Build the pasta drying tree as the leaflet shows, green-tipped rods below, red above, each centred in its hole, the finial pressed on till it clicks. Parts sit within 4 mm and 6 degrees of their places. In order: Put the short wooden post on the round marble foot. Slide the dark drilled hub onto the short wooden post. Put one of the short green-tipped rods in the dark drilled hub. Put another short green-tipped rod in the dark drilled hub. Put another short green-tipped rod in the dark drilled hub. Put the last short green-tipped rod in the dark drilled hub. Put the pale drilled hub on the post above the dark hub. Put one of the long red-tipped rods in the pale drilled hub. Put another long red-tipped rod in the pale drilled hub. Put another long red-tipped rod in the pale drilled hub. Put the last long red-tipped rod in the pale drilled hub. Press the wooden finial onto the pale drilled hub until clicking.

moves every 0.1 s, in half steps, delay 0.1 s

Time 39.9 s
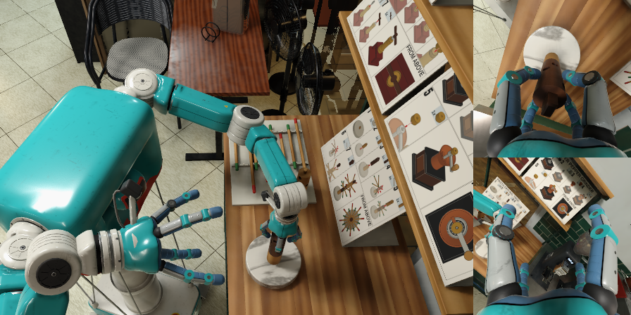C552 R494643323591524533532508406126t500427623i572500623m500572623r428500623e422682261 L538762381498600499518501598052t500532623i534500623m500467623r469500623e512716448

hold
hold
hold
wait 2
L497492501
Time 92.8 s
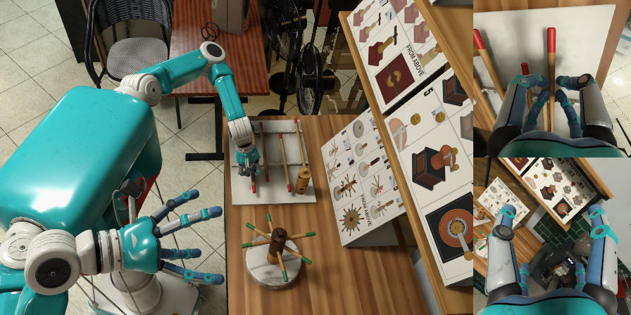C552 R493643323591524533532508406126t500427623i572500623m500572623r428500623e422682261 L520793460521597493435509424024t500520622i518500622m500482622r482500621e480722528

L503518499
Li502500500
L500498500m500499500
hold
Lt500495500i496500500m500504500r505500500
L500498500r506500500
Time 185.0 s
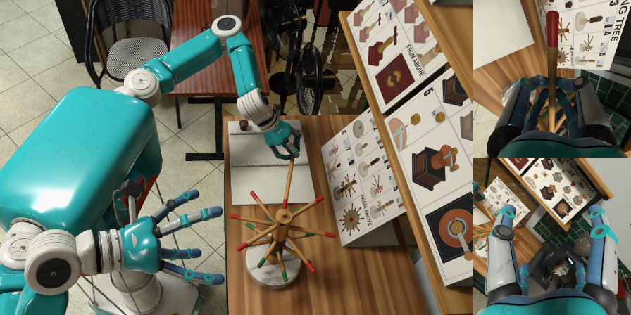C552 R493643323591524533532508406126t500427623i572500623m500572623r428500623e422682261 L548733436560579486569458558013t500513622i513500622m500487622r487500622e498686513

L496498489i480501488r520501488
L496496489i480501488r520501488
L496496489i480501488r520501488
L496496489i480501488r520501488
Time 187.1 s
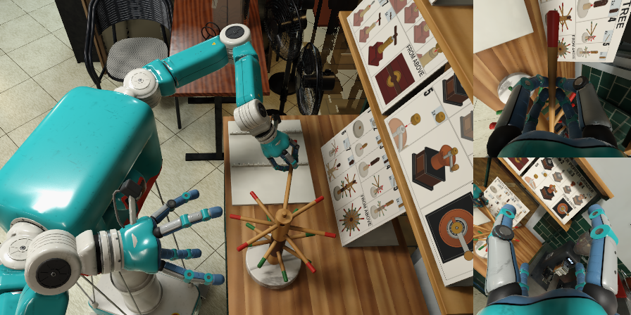C552 R494643323591524533532508406126t500427623i572500623m500572623r428500623e422682261 L546732425560579486569458559013t500513622i513500622m500487622r487500622e504687505

L496498480
L492498464
L489496451
L488496449
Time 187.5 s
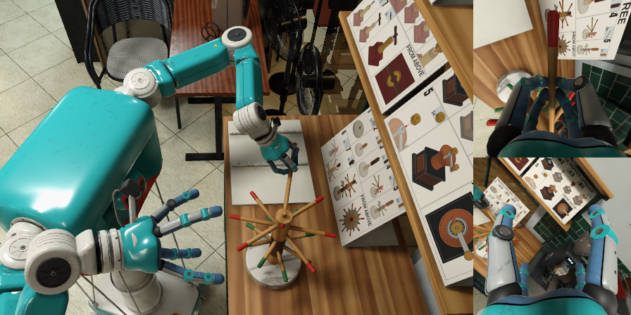C552 R494643323591524533532508406126t500427623i572500623m500572623r428500623e422682261 L545733420559579486569458559013t500513622i513500622m500487622r487500622e507688498

L488496449
L488498449
L490498449
L488496449
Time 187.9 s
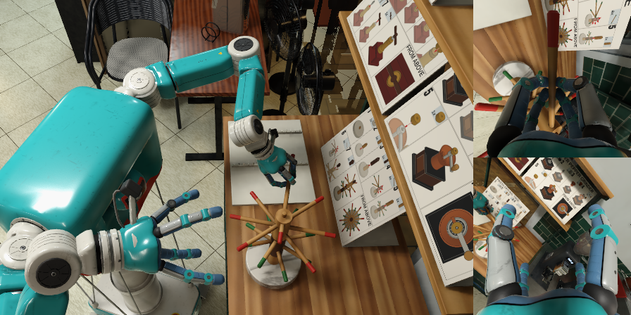C552 R494643323591524533532508406126t500427623i572500623m500572623r428500623e422682261 L543733409559579486569458559013t500513622i513500622m500487622r487500622e511689487

L488496449
L488496449
L490496454
L491496461
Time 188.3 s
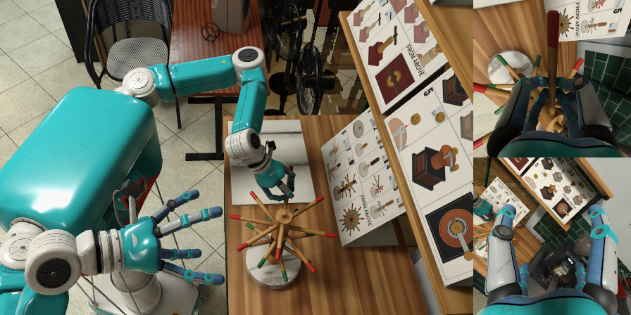C552 R494643323591524533532508406126t500427623i572500623m500572623r428500623e422682261 L541733398559579486569458559013t500513622i513500622m500487622r487500622e514689476

L493498477
Li479500487m500520488
hold
hold
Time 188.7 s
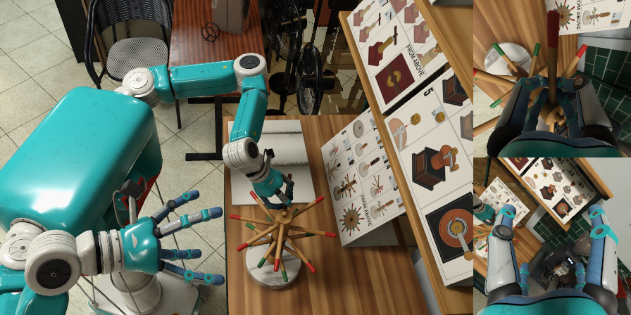C552 R494643323591524533532508406126t500427623i572500623m500572623r428500623e422682261 L540733394559579487569458559013t500513622i513500622m500487622r487500622e514689473

Lt500490495i484500491m500515492r515500492
Lt500496498i494500497m500506497r506500497
Lt500501500i501500500m500499500r499500500
Lt500502500i502500500m500498500r498500500
Lt500503500i503500500m500497500r498500500
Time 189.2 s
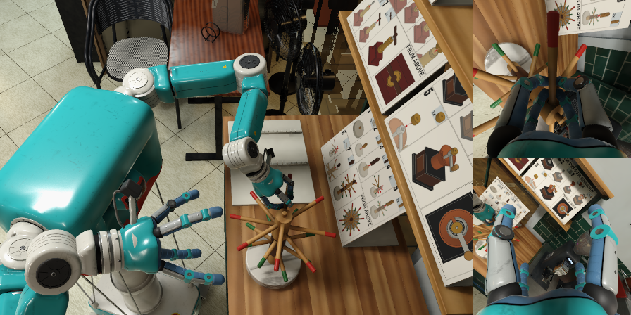C552 R494643323591524533532508406126t500427623i572500623m500572623r428500623e422682261 L540733394559579486569458559018t500516622i515500623m500485623r484500623e514689473

Lt500504500i503500500m500497500r497500500
Lt500513500i515500500m500487500r487500500
Lt500520500i522500500m500478500r479500500
Lm500482500
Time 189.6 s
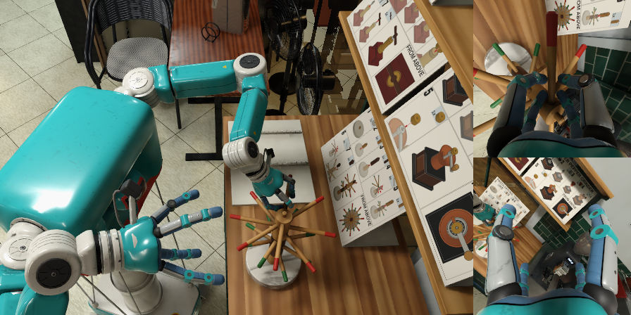C552 R494643323591524533532508406126t500427623i572500623m500572623r428500623e422682261 L540733394559579486569458559042t500528623i527500623m500473623r474500623e514689473

Lt500509500i511500500m500489500
Lr495500500
hold
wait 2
L497494503
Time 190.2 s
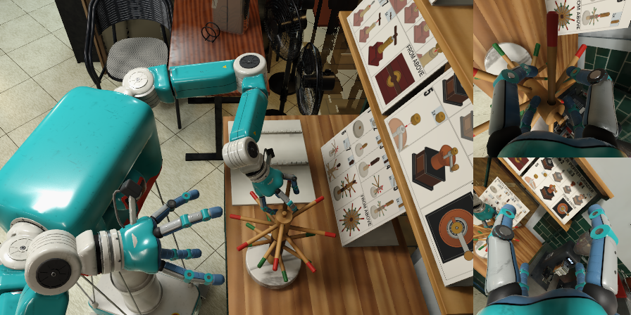C552 R494643323591524533532508406126t500427623i572500623m500572623r428500623e422682261 L540733394559579486569458559061t500537623i537500623m500463623r462500623e514689473

L490482517
L483468534
L480464550
L483468562501502503500
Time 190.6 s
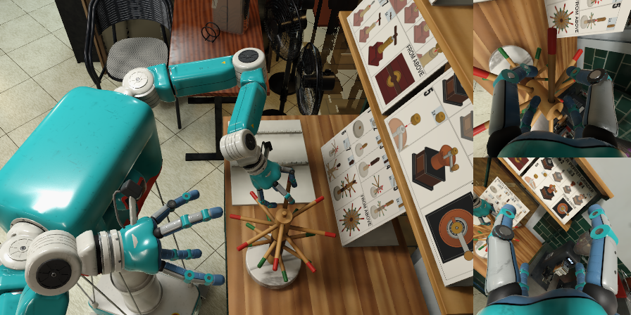C552 R493643323591524533532508406126t500427623i572500623m500572623r428500623e422682261 L537727402559579486569458559061t500537623i537500623m500463623r462500623e513686480

L488480580506508511500
L488492595511512518500
L485502607512514521500
L483510611511516520500
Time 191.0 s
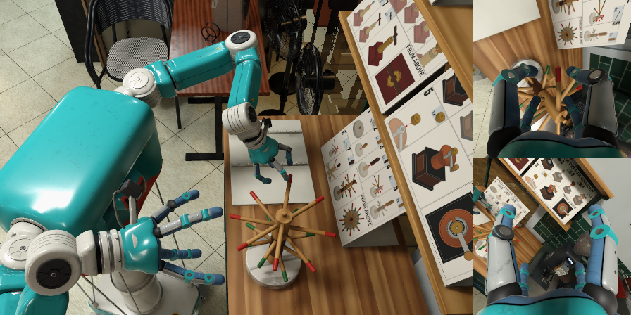C552 R494643323591524533532508406126t500427623i572500623m500572623r428500623e422682261 L535726420549586487578463551061t500537623i537500623m500463623r462500623e506684499

L482516613510514518500
L481522610509512513500
L480528607508510510500
L479534605507508510500
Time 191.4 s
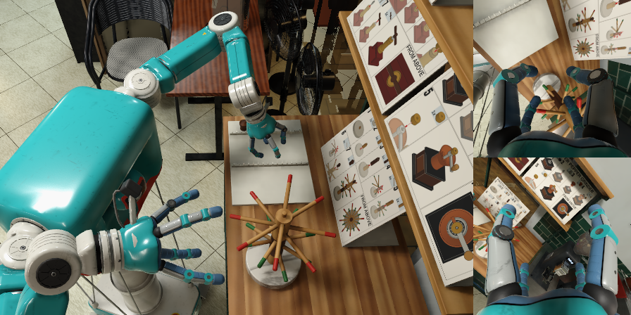C552 R494643323591524533532508406126t500427623i572500623m500572623r428500623e422682261 L531731443539591489586468541061t500537623i537500623m500463623r462500623e491684520

L477538604505508509500
L477542604505506509500
L476544601503504508500
L476546601503502508500
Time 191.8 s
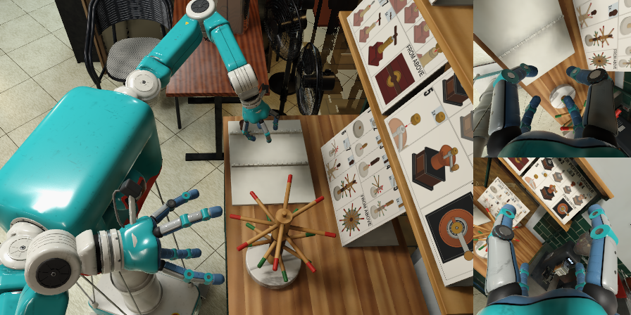C552 R493643323591524533532508406126t500427623i572500623m500572623r428500623e422682261 L526741466533594490589472536061t500537623i537500623m500463623r462500623e472680533

L475548599503500508500
L476550597504498511500
L476550597504498511500
L476550597503496512500
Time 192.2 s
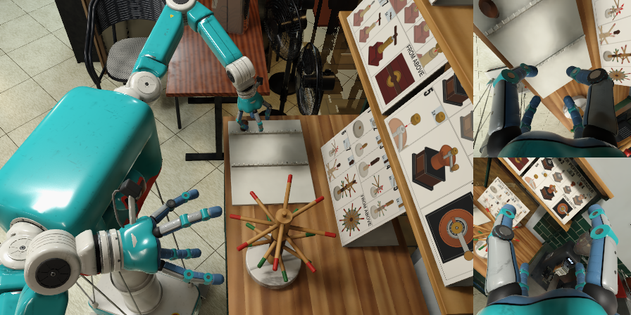C552 R493643323591524533532508406126t500427623i572500623m500572623r428500623e422682261 L522752487527596492591478536061t500537623i537500623m500463623r462500623e457675537

L476552597504494515500
L476552597503494517500
L476552597504492521500
L478550593505490524500
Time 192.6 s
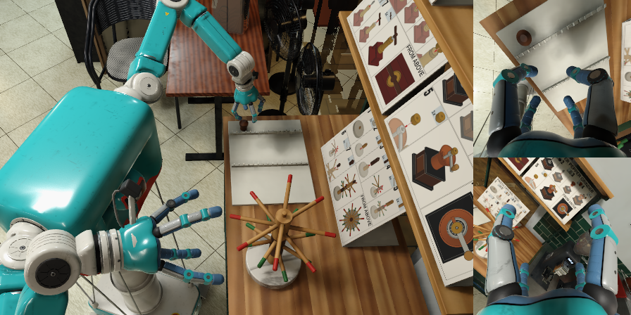C552 R493643323591524533532508406126t500427623i572500623m500572623r428500623e422682261 L516763508514599496591488540061t500537623i537500623m500463623r462500623e453673537

L482542579505492524500
L485532561504492520500
L489516534504494511500
L495502511503498503500
